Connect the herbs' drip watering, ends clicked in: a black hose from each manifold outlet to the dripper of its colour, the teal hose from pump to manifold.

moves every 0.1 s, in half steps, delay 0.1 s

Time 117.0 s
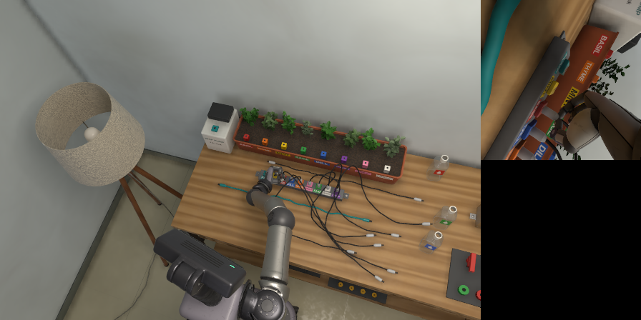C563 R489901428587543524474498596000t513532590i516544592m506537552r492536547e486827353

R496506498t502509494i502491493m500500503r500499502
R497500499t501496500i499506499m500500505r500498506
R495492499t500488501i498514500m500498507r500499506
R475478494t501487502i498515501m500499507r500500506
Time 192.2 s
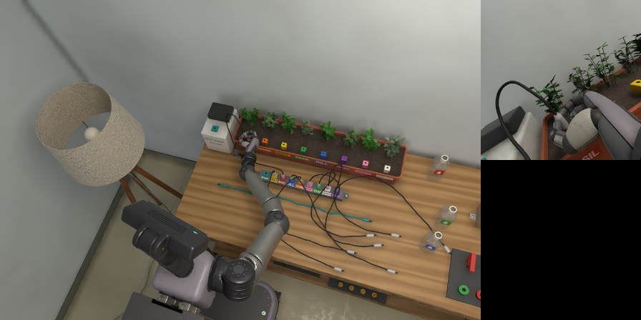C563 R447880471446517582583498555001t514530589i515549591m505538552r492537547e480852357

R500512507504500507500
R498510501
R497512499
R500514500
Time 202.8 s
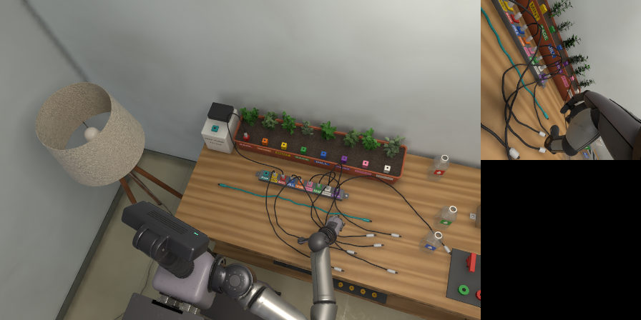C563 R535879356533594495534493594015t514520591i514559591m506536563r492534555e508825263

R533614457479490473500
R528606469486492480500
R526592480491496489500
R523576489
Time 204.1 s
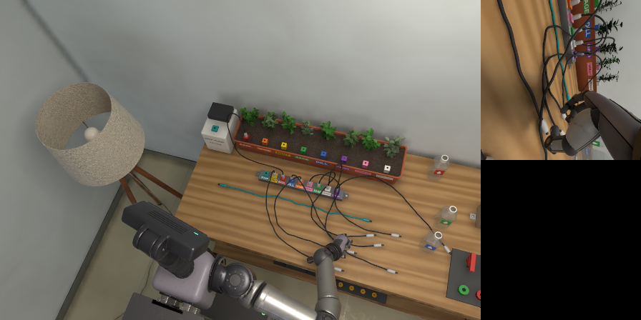C563 R544906347548586486528500596015t514520591i514559591m506536563r492534555e512825269

R515522494t501509497i502491497m500500498r500500499
R524534493500502500500t500502499i500498499m499500500r500499500
R527540491t501510497i501491497m500500498r500500498
R522538494t500498502i499502502m500500501r500500501
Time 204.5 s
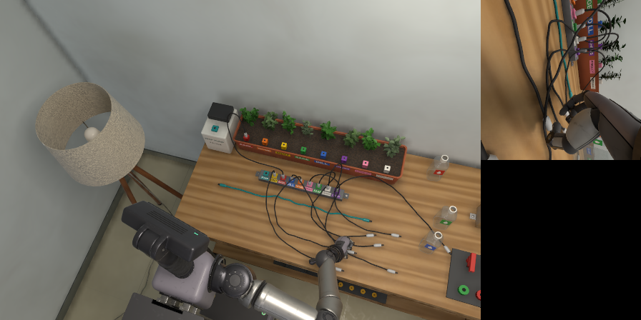C563 R547910346548586486528500596008t514525589i515554590m505536562r492534555e513825271

R512534497t500502500i500496500m500500499r500501500
R504524500t500496502i499504502m500500501r500500501
R500514500
Rt500497501
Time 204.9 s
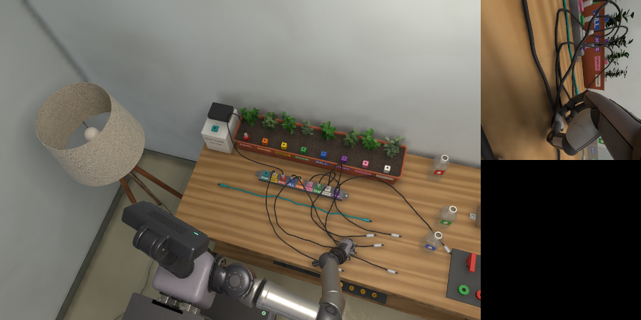C563 R549916346548587486528500596006t514526590i515553591m505536562r492534555e515826275

hold
Rt500497501
Rt501497502
Rt501496502
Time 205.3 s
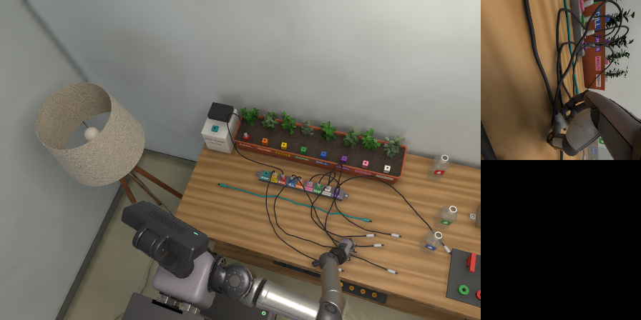C563 R549916346548586486528500596008t514525589i514555591m505536562r492534555e515825276

R497500499
R494500501t501496502
R493500500
Rt501497502
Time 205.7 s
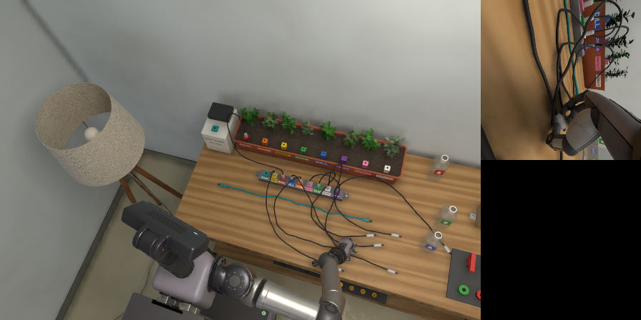C563 R549916346548586486528500596009t514524590i514555591m505536562r492534555e515825276

Rt502497502
R496502500
Rt502497502
hold
Rt503497502
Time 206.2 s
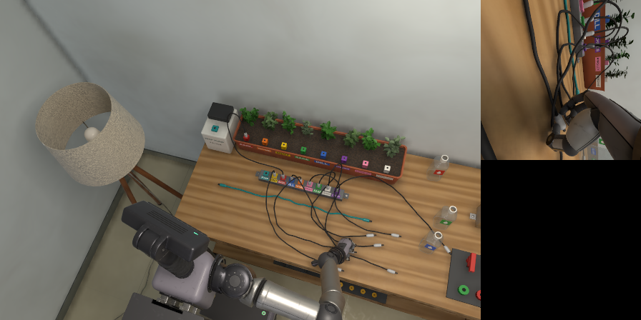C563 R549916346548586486528500596010t513523590i514555591m505536562r492534555e515825276

Rt502503501i500496500
Rt502504500
Ri501495500
Rt502503500i501495500
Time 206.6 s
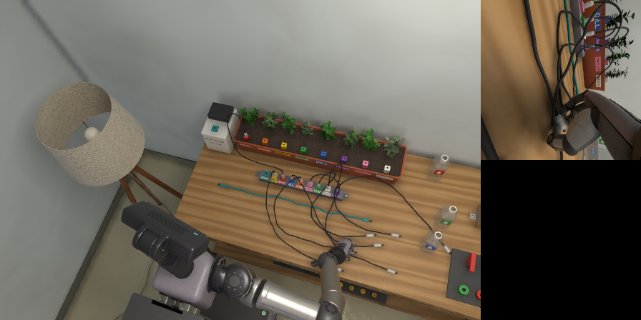C563 R548916346548586486528500596007t513525590i515552591m505536562r492534555e515825276

Rt502503500i500499500
Rt502501499i500498499
Rt502507497i501493496m500500498r500500498
Rt503512494i502488493m500500497
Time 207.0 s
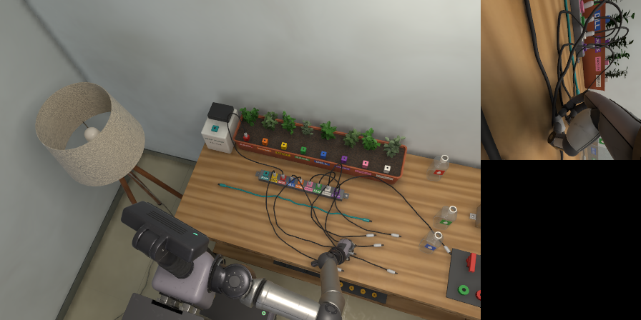C563 R548916346548586486528500596004t513526590i515550591m505536562r492534555e515825276

Rt504515493i503486492r500500497
Rm500500497
R499492503t504516493m500500497r500500498
R499466503501502502500t504516492i503486492r500500498
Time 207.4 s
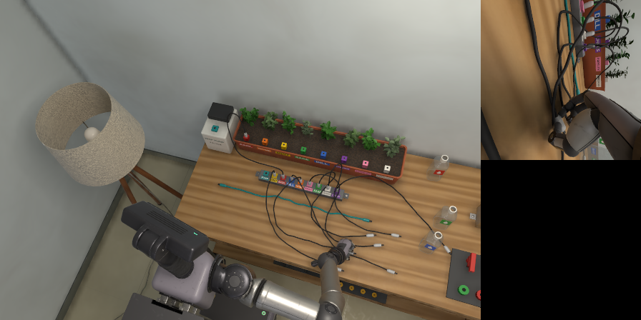C563 R548916346548586486528500596003t513527590i515548591m506536558r492534552e515825276

R501434506504502502500t504517492m500500497r500500498
R503398512506504506500
R504374519510506508500t502517491i503486491m500500497r500500498
R505362525512506512500
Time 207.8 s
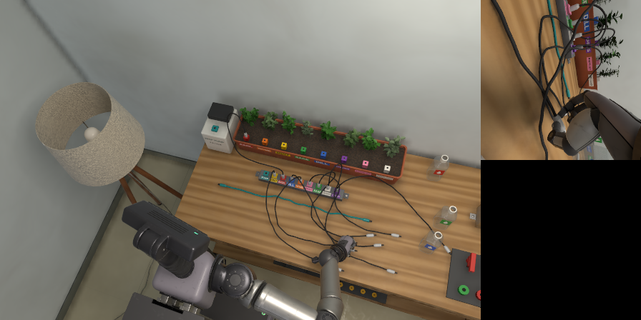C563 R549905347546588487530499595003t514527591i515548591m506536555r492534550e512825270

R507358528513508514500e479490464
R508358530517510518500m500501499r500501498
R507360528520514523500
R507372524526516529500
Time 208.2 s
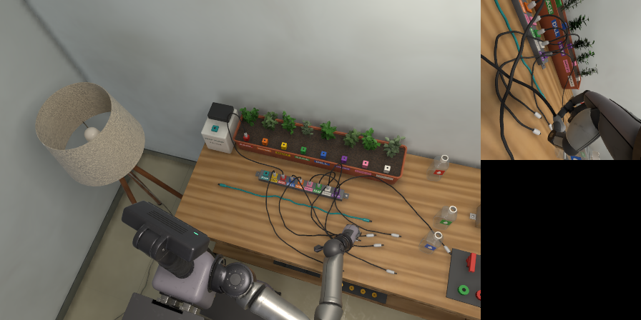C563 R550882352538592492535493593003t514527591i516548591m506537553r492534548e508823264

R506386522528518532500
R507402519531520533500r500501500
R507412517531520533500
R508422514531520533500
